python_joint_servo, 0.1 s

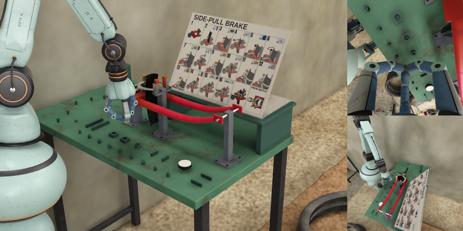R joints 44 5 140 18 26 10, 208 -214 108, 5 -2 -100, 35 -94 3, 7, tips 0 -11 132, 10 6 132, -10 6 131. Torso joints 245. Base. Camera -977 -1106 826, 78 46 -43, 50 -87 -3
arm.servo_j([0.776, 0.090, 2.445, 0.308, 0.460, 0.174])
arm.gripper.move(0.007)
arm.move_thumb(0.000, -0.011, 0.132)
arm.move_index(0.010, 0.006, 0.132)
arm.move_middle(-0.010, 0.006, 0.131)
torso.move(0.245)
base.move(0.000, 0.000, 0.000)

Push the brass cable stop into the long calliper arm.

arm.servo_j([0.720, -0.034, 2.405, 0.218, 0.617, 0.331])
arm.gripper.move(0.000)
arm.move_thumb(0.000, -0.003, 0.127)
arm.move_index(-0.001, 0.000, 0.124)
arm.move_middle(0.001, 0.000, 0.124)
